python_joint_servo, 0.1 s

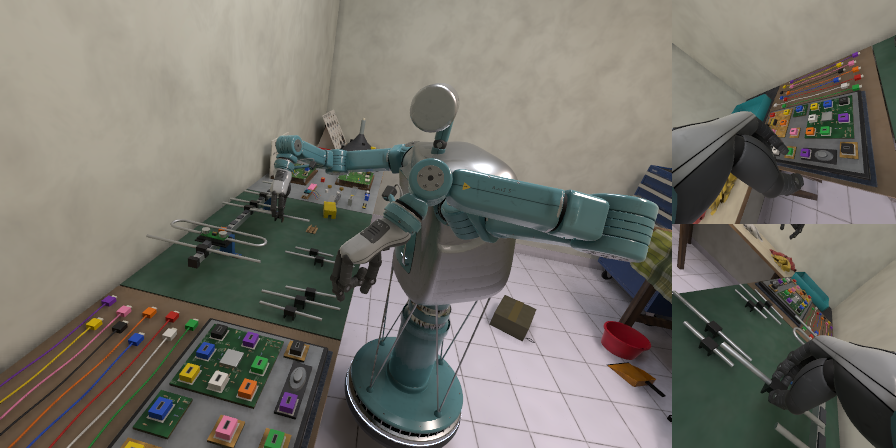R joints 81 29 -57 92 84 -77 -22, 555 -69 897, 0 0 -100, 24 97 0, 12, tips 15 33 124, 24 59 125, 7 60 125. L joints 61 120 -33 131 86 -68 58, 385 471 1016, 0 0 -100, -86 -50 0, 21, tips 15 -22 124, 15 -72 125, 7 -43 74. Torso joints 192. Base. Camera 490 955 1376, -11 -89 -44, -99 5 14
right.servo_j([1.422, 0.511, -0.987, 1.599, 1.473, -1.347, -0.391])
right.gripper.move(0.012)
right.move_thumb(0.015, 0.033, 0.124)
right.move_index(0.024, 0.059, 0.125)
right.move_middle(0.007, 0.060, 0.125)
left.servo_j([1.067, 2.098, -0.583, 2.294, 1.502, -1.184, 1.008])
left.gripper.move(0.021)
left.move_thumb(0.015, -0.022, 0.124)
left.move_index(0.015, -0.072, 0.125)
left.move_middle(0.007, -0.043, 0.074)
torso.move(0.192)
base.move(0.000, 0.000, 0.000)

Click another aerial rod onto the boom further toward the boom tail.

right.servo_j([1.508, 0.419, -0.970, 1.325, 1.506, -1.389, -0.551])
right.gripper.move(0.000)
right.move_thumb(0.018, 0.056, 0.116)
right.move_index(0.022, 0.047, 0.121)
right.move_middle(0.005, 0.049, 0.120)
left.servo_j([1.068, 2.098, -0.584, 2.293, 1.503, -1.184, 1.007])
left.move_index(0.015, -0.072, 0.126)
